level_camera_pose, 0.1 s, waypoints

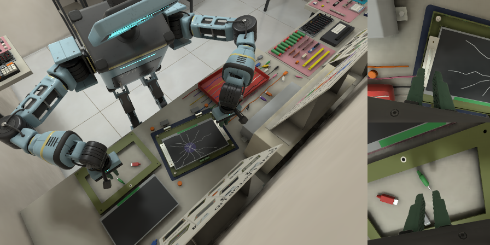R -319 845 263, -1 100 -1, -80 -1 -60, 14. L 146 823 482, 0 100 0, -90 0 -44, 15. Base. Camera 907, -3 86 51, 100 4 0
R420711316499600499420499440014 L537706371500600500410500456015 B500500500

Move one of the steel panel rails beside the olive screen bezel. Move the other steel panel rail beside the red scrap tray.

R438712323499600500419499442014 L536709371500600501410500456015
